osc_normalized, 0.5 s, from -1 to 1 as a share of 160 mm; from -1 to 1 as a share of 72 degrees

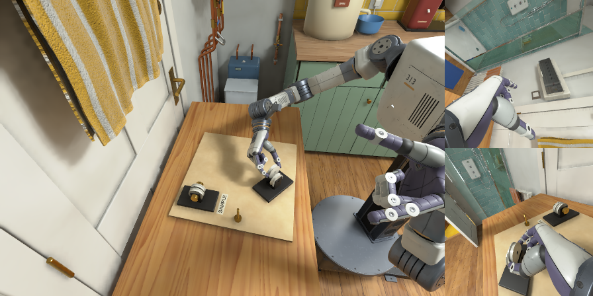R 536 -18 89, -37 70 -61, 89 46 0, 28, tips 15 17 124, 15 75 125, 6 45 63, -10 43 56, -22 42 51. L 564 311 481, 95 -26 17, -31 -90 32, 72, tips 15 12 123, 15 -105 124, 6 -43 74, -10 -40 66, -21 -39 59. Camera 779 467 730, -11 -69 -71, -98 20 -4

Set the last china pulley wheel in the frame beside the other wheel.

[0.000, -0.002, -0.080, 0.000, 0.000, 0.000, 0.74, -0.009, -0.001, -0.005, 0.000, 0.000, 0.000, 0.000, 0.000, 0.000, 0.000, 0.000, 0.000, 0.000, 0.000, 0.000, 0.000, 0.000, 0.000, 0.000, 0.000, 0.000, -0.49, 0.000, 0.000, 0.000, 0.000, 0.000, 0.000, 0.000, 0.000, 0.000, 0.000, 0.000, 0.000, 0.000, 0.000, 0.000]
